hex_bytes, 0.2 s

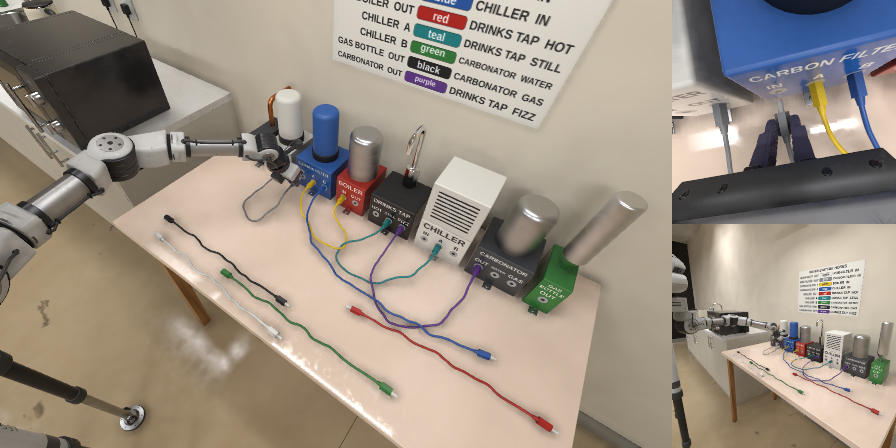R -118 770 839, 26 90 36, 82 -1 -57, 18. Base. Camera 829, 3 76 65, 100 -3 0

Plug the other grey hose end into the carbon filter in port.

82D8078168068017EDFFF800800800
